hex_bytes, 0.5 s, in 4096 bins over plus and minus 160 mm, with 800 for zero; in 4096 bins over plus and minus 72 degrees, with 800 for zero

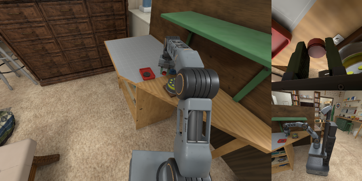R 192 431 576, 0 100 0, 95 0 -30, 29. Base. Camera 504, 0 73 69, 100 0 0

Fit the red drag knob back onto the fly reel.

5D07F93F37FD7FB7E3CB5800800800
